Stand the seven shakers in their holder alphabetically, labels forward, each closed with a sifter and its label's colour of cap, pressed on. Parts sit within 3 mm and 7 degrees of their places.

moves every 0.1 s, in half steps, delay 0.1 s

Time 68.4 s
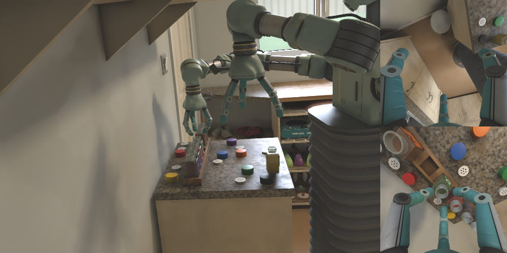C517 R497608600499600500530500405044t500470647i526515646m474515646e556549640 L532565485500600500495500600142t500582647i571459647m429459647e580523436

R511490497500480500500
hold
hold
hold
hold
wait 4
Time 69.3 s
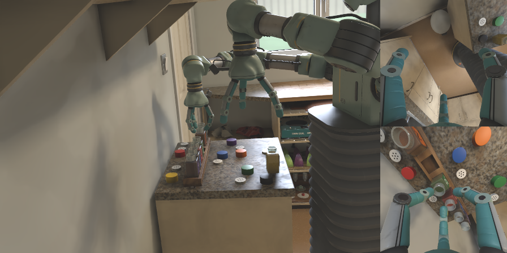C517 R498607599500600500538500408044t500470647i526515646m474515646e556548641 L532565485500600500495500600142t500582647i571459647m429459647e580523436

Rt500497501i503502501m497502501
Rt500485504i513508504m487508504
R504498500500498500500t500469504i529517504m471517504
Rt500460501i538522500m462522500
Rt500466497i532519496m467518496
Rt500478495
Rt500488496
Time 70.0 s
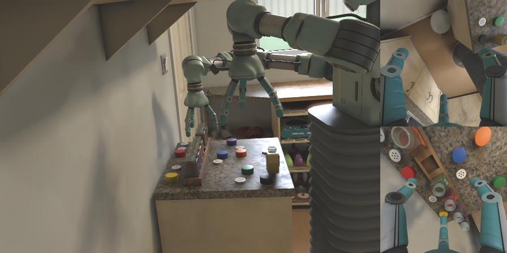C517 R498607599500600500539500408136t500425649i566538648m434538648e556548641 L532565485500600500495500600142t500582647i571459647m429459647e580523436

hold
Rt500498500m499501500
Rt500501500i501500500
R504496500t500514500i493495500m508496500
R508496498t500513500i490494500m511494500
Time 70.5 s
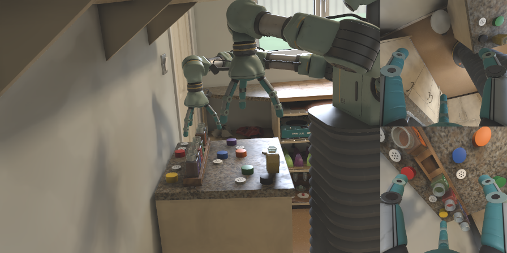C517 R498607599500600500539500408142t500418647i571541647m429541647e556548641 L532565485500600500495500600142t500582647i571459647m429459647e580523436

R511496497t500511500i490494500
R512498495t500507500i491495499m509495499
R512498495t500506500i490495500m510495500
R514498496t500505500i490494500m510494500
R514498496t500505500i490494500m510494500
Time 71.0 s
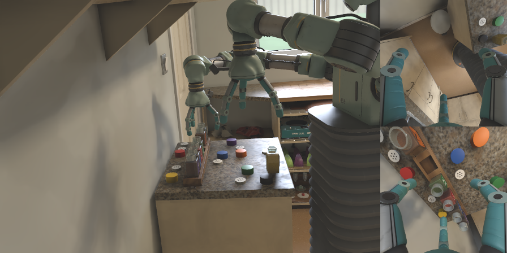C517 R500607599500600500539500408111t500435647i554531647m446532647e556548642 L532565485500600500495500600142t500582647i571459647m429459647e580523436

R514498496t500506500i490494500m510494500
R515496495t500507500i490494500m510494500
R521496491t500508500i490494498m510494498
R527500490t500509500i490494494m510494494
R529506489t500509500i490494490m510494490
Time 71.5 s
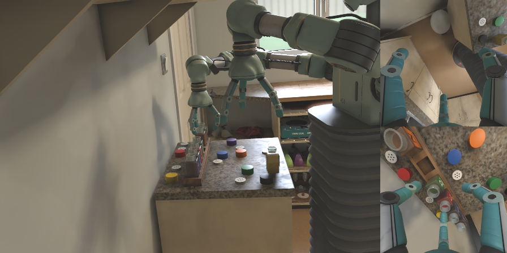C517 R502607598500600500539500408081t500445647i539522646m461523646e557548644 L532565485500600500495500600142t500582647i571459647m429459647e580523436

R529514489t500508500i490495488m510494488
R529518489t500511494i496498494m504498494
R528528488t500512490i497498495m503498495
R528536488t500511488i499499498m501499498
R527546490t500508494i498498498m503499498
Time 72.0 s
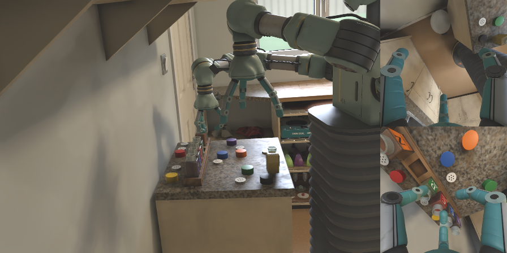C517 R508611595499600500539500408052t500463639i528516633m472516633e558551646 L532565485500600500495500600142t500582647i571459647m429459647e580523436

R523552492t500504502i495497498m506497498
R516556496t500499502i500501500m501500500
R512558495t500501496i501501500
R512558495t500500496m497502501
R512558495t500501497
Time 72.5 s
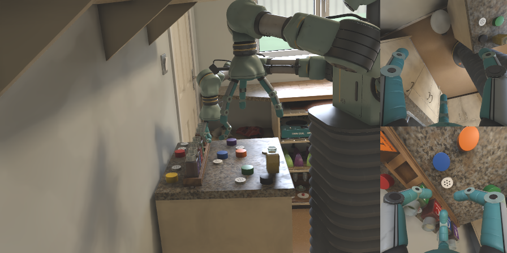C517 R512624594500600500539500408046t500468634i527516632m474515632e558559647 L532565485500600500495500600142t500582647i571459647m429459647e580523436

R514556496t500501498
R514554496t500501499
R512548495
R508538498
R504528498500500500500
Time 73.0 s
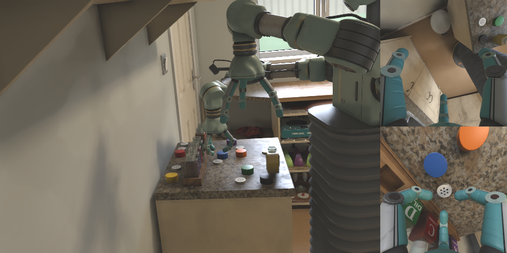C517 R514635593500600500539500408047t500469633i527516632m473516633e559566647 L532565485500600500495500600142t500582647i571459647m429459647e580523436

R503522499
R503516499
hold
hold
hold
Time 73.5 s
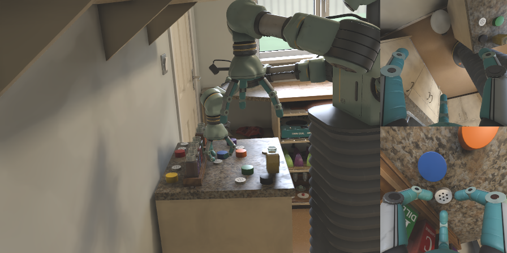C517 R514639593500600500539500408047t500469633i527516632m473516633e558568647 L532565485500600500495500600142t500582647i571459647m429459647e580523436

hold
R502506501i499499500m502499499
R502514501t500503499i495497498m505497498
R502526501t500501500i499499500m502499499
R503530499t500503498i495497498m505497498
R503524499t500499500i500500501m500500501
Rt500504499i496498499m504498499
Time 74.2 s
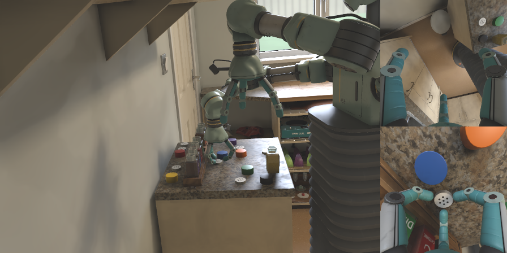C517 R514644593500600500539500408039t500471632i523513631m477513631e559571646 L532565485500600500495500600142t500582647i571459647m429459647e580523436

Rt500499501i503502502m497502502
hold
hold
Rm497501501
Rt500506500i496498500m504497500
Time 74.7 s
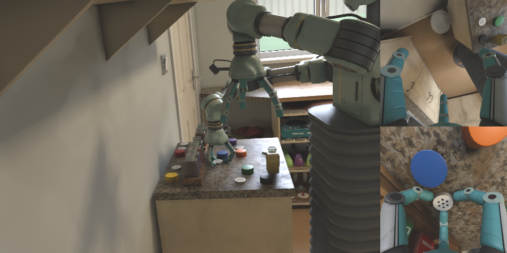C517 R514644593500600500539500408042t500470632i525514632m475515632e559572646 L532565485500600500495500600142t500582647i571459647m429459647e580523436

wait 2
Rt500499500i500499500m501500500
Rt500501499i496498498m504498498
Rt500504497i493496496m507496496
Rt500506497i491495495m509495495
hold
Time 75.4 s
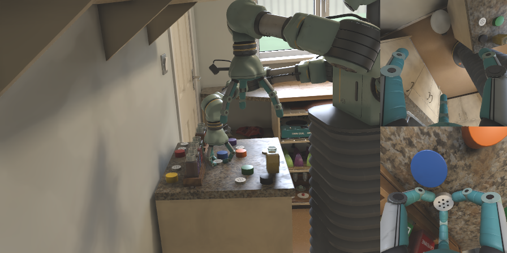C517 R514645593500600500539500408034t500475632i521512631m479512631e559572646 L532565485500600500495500600142t500582647i571459647m429459647e580523436

R502486501m507496496
R502468501
R501436494
R498406483
R489382459
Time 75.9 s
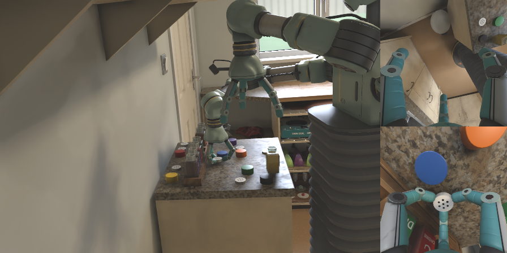C517 R514639593500600500539500408033t500475632i521512631m479512631e558567646 L532565485500600500495500600142t500582647i571459647m429459647e580523436

R477372432
R457374411
R432382401
R414416412
R406462430
